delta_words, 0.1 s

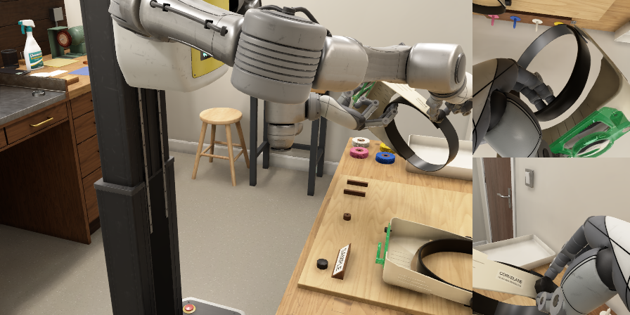R 426 311 931, 1 82 57, 92 -23 32, 8, tips 16 33 134, 17 67 135, 7 48 68, -11 46 60. L 336 315 1069, 83 -46 33, -56 -59 58, 66, tips 12 -8 134, 26 -89 135, 7 -92 136, -11 -47 60. Base. Camera 1466, 0 40 91, 100 0 0

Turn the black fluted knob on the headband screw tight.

R down 1 cw 3 tipleft 4 close 8t501513496i502486496m500500500r500500500 L up 1 tipaway 0 close 15t509452488i498524496m499523494r500500500 B500500500
